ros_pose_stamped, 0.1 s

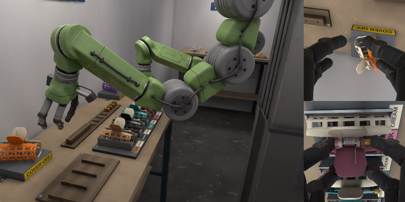R 429 -130 926, 0 0 -100, -100 0 0, 42, tips 18 -30 146, 18 28 146, -18 6 141, -18 -7 141. L 547 332 1020, 35 -16 -92, 0 98 -17, 20, tips 19 18 147, 18 -18 147, -18 -40 147, -18 41 147. Base. Camera 127 899 1333, 23 -91 -35, -96 -26 4
right_pose: {position: {x: 0.4289, y: -0.1295, z: 0.9256}, orientation: {x: -0.708, y: 0.706, z: -0.002, w: 0.002}}
right_gripper: {position: 0.0416}
right_thumb: {thumb_x: 0.0183, thumb_y: -0.0297, thumb_z: 0.1464}
right_index: {index_x: 0.0184, index_y: 0.0279, index_z: 0.1459}
right_middle: {middle_x: -0.0184, middle_y: 0.0063, middle_z: 0.1410}
right_ring: {ring_x: -0.0184, ring_y: -0.0074, ring_z: 0.1411}
left_pose: {position: {x: 0.5471, y: 0.3315, z: 1.0196}, orientation: {x: -0.017, y: 0.981, z: -0.086, w: 0.176}}
left_gripper: {position: 0.0204}
left_thumb: {thumb_x: 0.0185, thumb_y: 0.0181, thumb_z: 0.1468}
left_index: {index_x: 0.0184, index_y: -0.0182, index_z: 0.1466}
left_middle: {middle_x: -0.0184, middle_y: -0.0404, middle_z: 0.1470}
left_ring: {ring_x: -0.0184, ring_y: 0.0412, ring_z: 0.1470}
base: {forward: 0.0000, left: 0.0000, turn_left: 0.000}

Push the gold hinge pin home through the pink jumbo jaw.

right_pose: {position: {x: 0.4318, y: -0.1289, z: 0.9252}, orientation: {x: -0.708, y: 0.706, z: 0.000, w: 0.001}}
right_gripper: {position: 0.0272}
right_thumb: {thumb_x: 0.0183, thumb_y: -0.0222, thumb_z: 0.1448}
right_index: {index_x: 0.0184, index_y: 0.0229, index_z: 0.1453}
right_middle: {middle_x: -0.0184, middle_y: 0.0159, middle_z: 0.1445}
right_ring: {ring_x: -0.0184, ring_y: -0.0165, ring_z: 0.1446}
left_pose: {position: {x: 0.5473, y: 0.3316, z: 1.0194}, orientation: {x: -0.017, y: 0.981, z: -0.086, w: 0.176}}
left_gripper: {position: 0.0202}
left_thumb: {thumb_x: 0.0185, thumb_y: 0.0182, thumb_z: 0.1468}
left_index: {index_x: 0.0184, index_y: -0.0185, index_z: 0.1468}
left_middle: {middle_x: -0.0184, middle_y: -0.0407, middle_z: 0.1470}
left_ring: {ring_x: -0.0184, ring_y: 0.0415, ring_z: 0.1470}
base: {forward: 0.0001, left: 0.0000, turn_left: 0.000}
